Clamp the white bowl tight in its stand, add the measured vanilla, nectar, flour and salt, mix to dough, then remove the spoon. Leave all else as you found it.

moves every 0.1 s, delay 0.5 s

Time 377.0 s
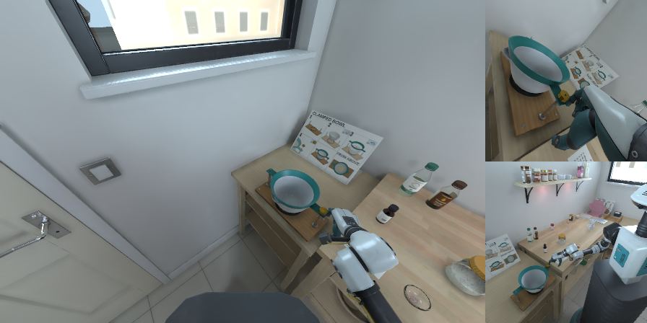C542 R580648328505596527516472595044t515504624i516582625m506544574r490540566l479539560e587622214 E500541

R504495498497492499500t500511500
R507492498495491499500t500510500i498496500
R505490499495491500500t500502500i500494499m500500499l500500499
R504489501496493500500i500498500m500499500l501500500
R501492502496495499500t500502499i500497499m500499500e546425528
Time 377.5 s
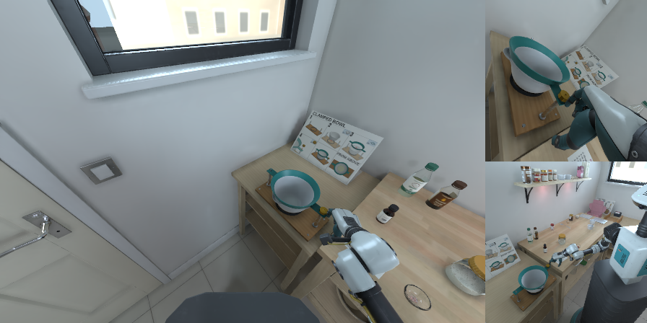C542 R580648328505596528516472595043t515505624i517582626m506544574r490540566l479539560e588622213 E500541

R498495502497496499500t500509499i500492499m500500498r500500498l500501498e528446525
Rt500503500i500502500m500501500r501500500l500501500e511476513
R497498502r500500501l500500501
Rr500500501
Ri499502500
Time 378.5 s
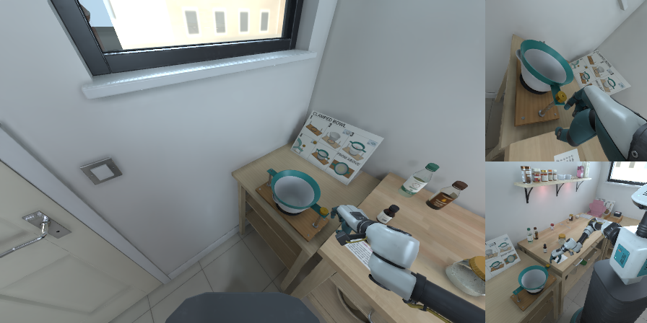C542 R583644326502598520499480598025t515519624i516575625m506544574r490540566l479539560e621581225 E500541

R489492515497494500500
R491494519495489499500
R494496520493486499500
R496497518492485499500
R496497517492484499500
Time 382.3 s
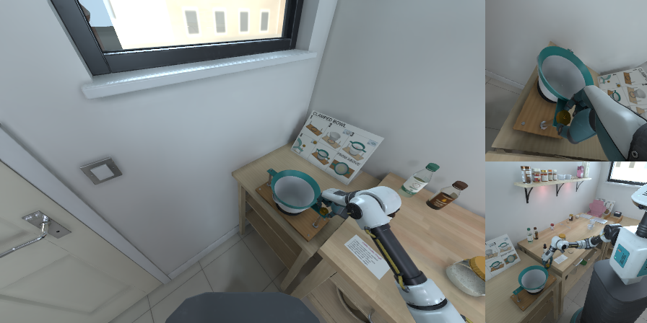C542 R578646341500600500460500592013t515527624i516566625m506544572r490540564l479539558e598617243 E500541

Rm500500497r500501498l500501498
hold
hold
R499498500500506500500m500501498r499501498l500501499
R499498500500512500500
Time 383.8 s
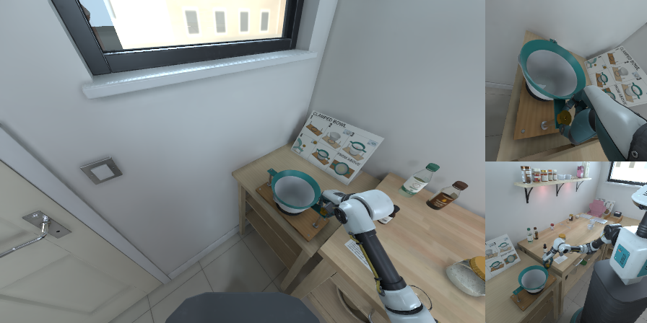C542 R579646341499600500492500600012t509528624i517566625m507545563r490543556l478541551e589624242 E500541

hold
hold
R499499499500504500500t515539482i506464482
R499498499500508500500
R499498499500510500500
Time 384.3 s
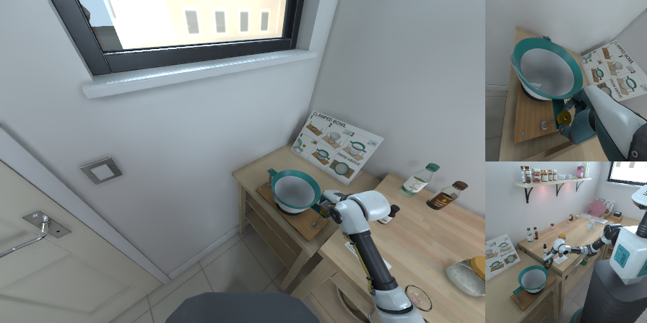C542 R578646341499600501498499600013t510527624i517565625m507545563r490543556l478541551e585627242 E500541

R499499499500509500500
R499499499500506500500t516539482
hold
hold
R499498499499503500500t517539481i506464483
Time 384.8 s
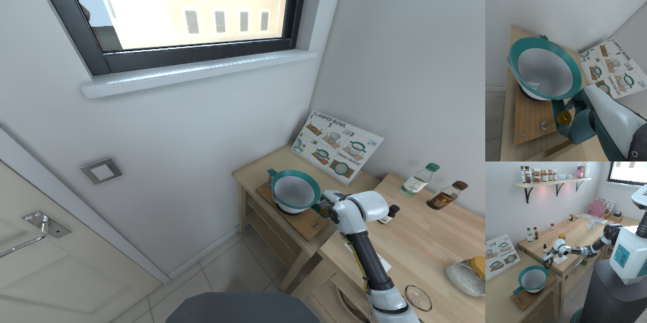C542 R578646341499600501504499600013t511527624i516565625m507545563r490543556l478541551e583628242 E500541

R499498499499505500500
R499499499500506499500
R499499499500506499500
hold
R499499500500503500500t518538481i506463482
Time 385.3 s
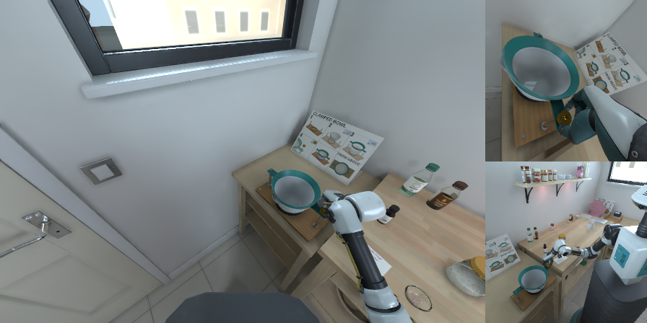C542 R578646341499600501510499599013t511527624i516566625m507545563r490543556l478541551e580630243 E500541

hold
hold
Rt514530489i504472489
Rt505511498i501490498
Rt499499500i500501500
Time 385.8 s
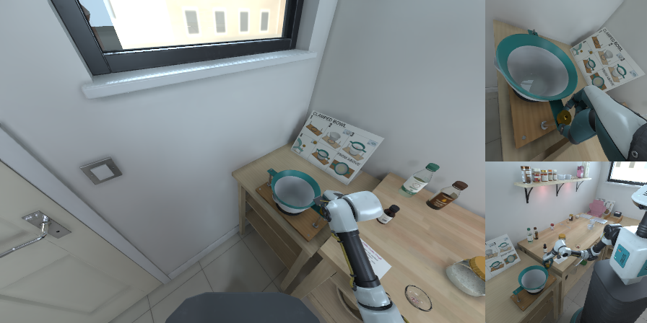C542 R578646341500600500517500599013t511528624i517566625m507545563r490543556l478541551e577631244 E500541

Rt500497500i501503500
Rt501496500i500505500
Rt503483500i500517500m500499505r500498504l501499504
Rt502474500i499532499m500499506l500499503
Rt502474500i499536497m500500506r500498507l501498505
R498498500i499516499m500500506r500499504l500499503
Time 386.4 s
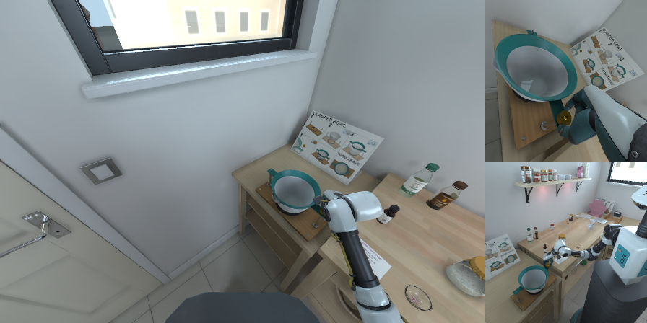C542 R578646341499600500518500598016t511526624i516568626m507545563r490543556l478541551e576631244 E500541

Rt501494500i500500501m500499505r500500504l500500503
Ri500494502m500499504r500500502l500500503
Rr500500502l501500502
Rr500500502
Rl501500501
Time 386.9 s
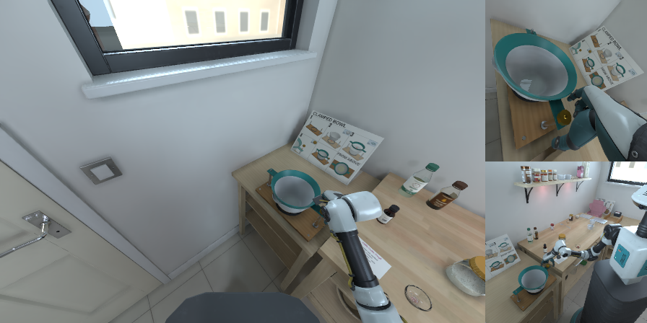C542 R578646341499600500518500598062t514497624i515604624m507544569r490541562l478539555e576631244 E500541

R499497500
R499488500
R501478500500501500500r500499500
R509472501500506501500
R518472503500512503500
R526476504500517505500
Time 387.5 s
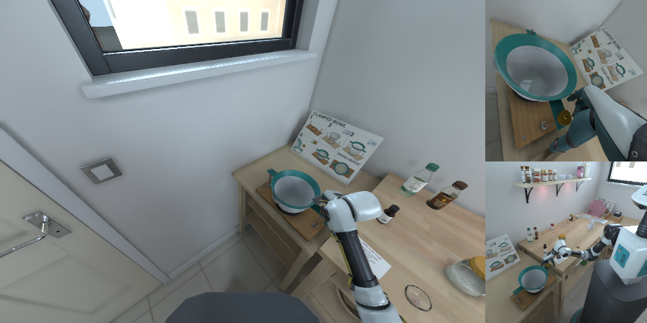C542 R578646341499600500518500598062t515494625i515600626m507543574r490541566l479539559e576632244 E500541

R529483504500519505500
R531487503501520504500
R531487503502520504500
R531487503503520504500
R531487503503520504500
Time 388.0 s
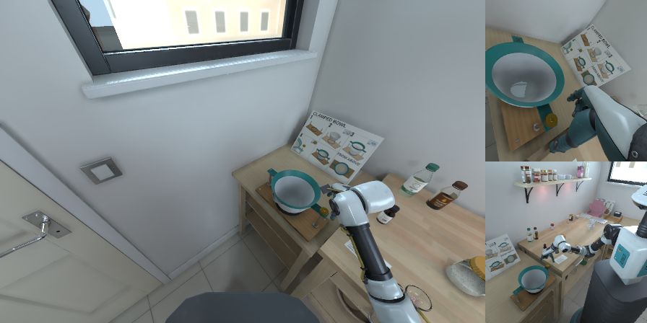C542 R583635342497600501529500596062t515494625i515600626m507543574r490540566l479539559e583627248 E500541

R532488503503520503500
R532488503504520503500
R531488503505519503500
R531488502505519503500
R528489502505517502500
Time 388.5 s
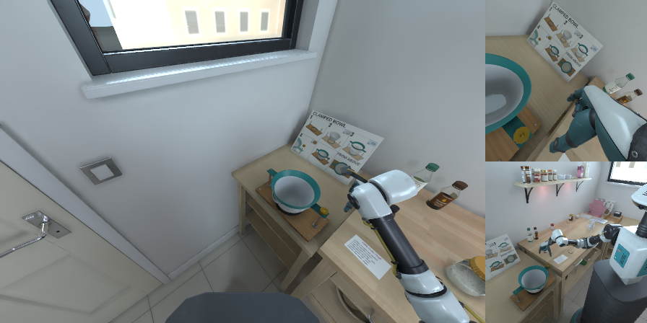C542 R599629344489599506560502580062t515494625i515600626m507543574r490540566l479539559e598616248 E500541

R523491501505514501500
R516493501504510501500
R510495500502507501500
hold
hold
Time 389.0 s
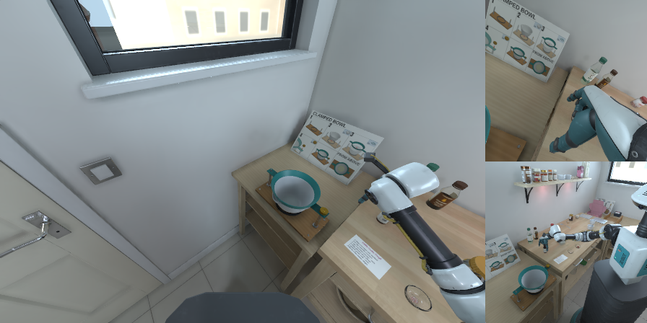C542 R616623346487598517583501555062t515494625i515600625m507543574r490540566l479539559e609604247 E500541

hold
hold
B498498500
B496496500
B494494500
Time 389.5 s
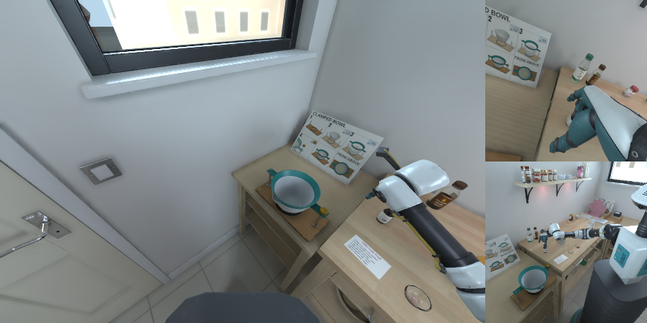C542 R622621346488596523590501544062t515494625i515600625m507543574r490540566l479539559e612599246 E500541

B492492500
B490490500
B488489500
B487487500
B485485500
R499498500 B483483500
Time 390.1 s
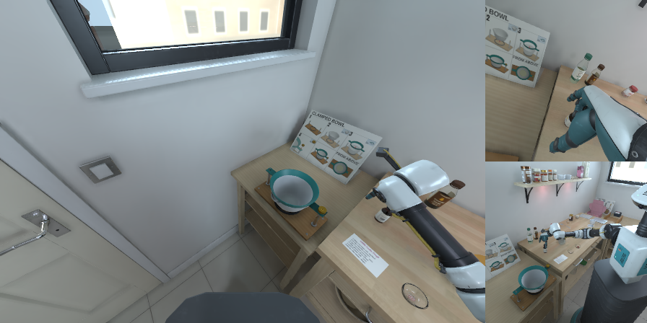C542 R623621346488597523590501544062t515494625i515600625m507543574r490540566l479539559e612600246 E500541

B481481500
B480480500
B478478500
B476477500
B475475500
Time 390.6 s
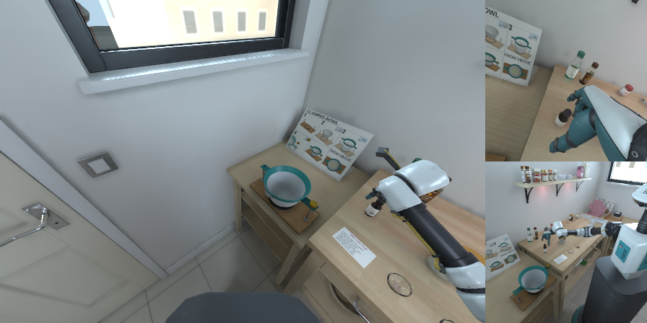C542 R623621346488597523590500544062t515494625i515600625m507543574r490540566l479539559e612600247 E500541

B474474500
B473473500
B471472501
B471471501
B470470500
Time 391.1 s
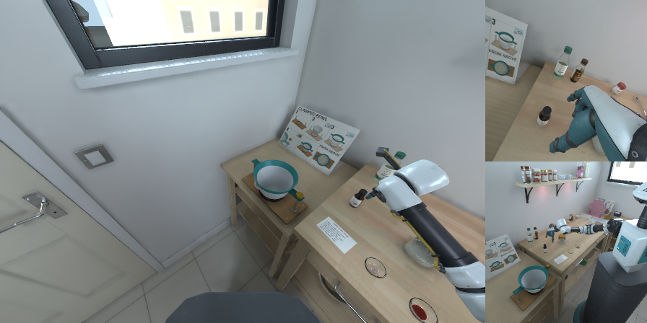C542 R623621346488597523590501544062t515494625i515600626m507543574r490540566l479539559e611600247 E500541

B469469500
B468468500
B467468500
B467468500
B467467500
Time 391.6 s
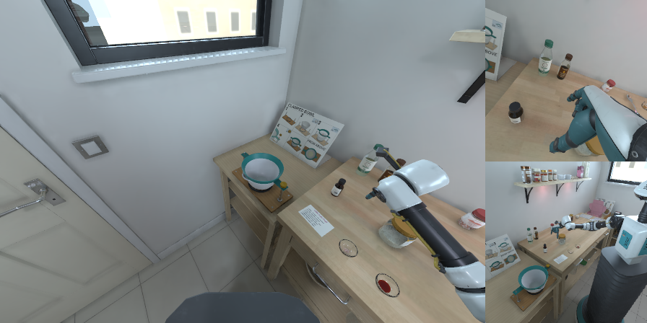C542 R622621346488597523590500544062t515494625i515600626m507543574r490540566l479539559e610600248 E500541

B468467500
B467467500
B467467500
B467467500
B467468500
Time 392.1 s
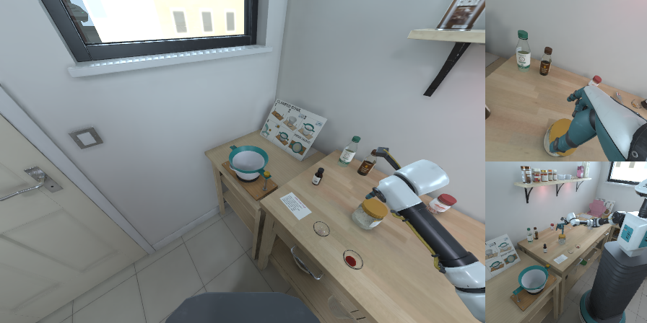C542 R622621346488597523590501544062t515494625i515600625m507543574r490540566l479539559e610600248 E500541

B468469500
B468468500
B469468500
B470470500
B470471500
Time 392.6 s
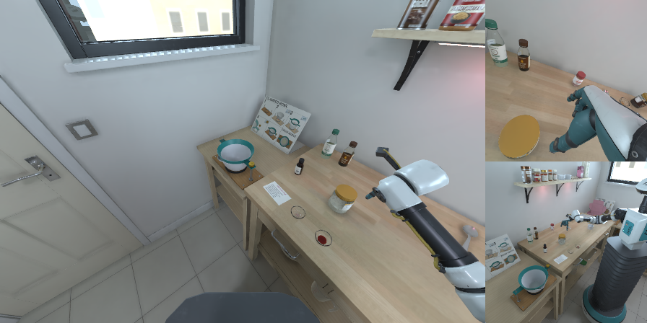C542 R622621346488597523590501544062t515494625i515600625m507543574r490540566l479539559e610600248 E500541

B471472501
B473473501
B474474500
B475475500
B476476500
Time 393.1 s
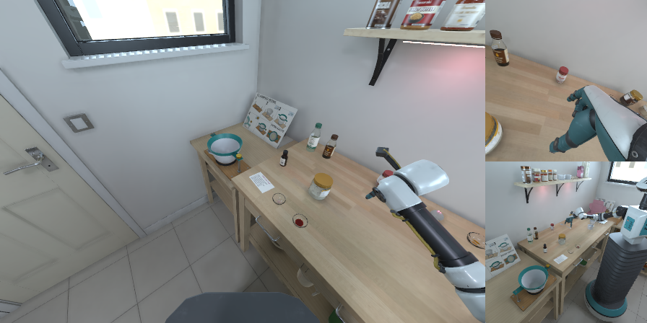C542 R622621346488596523590501544062t515494625i515600625m507543574r490540566l479539559e610600248 E500541

B478478500
B479480500
B481482500
B483483500
B485484500
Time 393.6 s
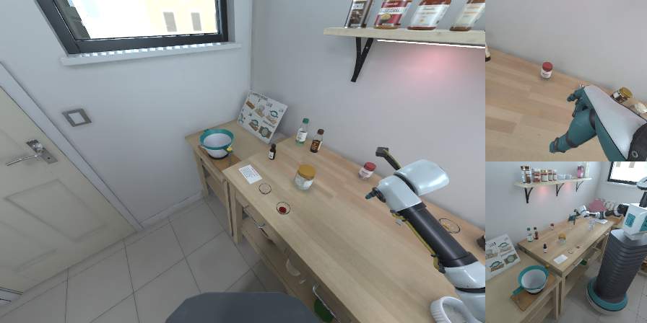C542 R622621346488596523590501544062t515494625i515600625m507543574r490540566l479539559e611600248 E500541

B487487500
B488489500
B490490500
B492492500
B494494500
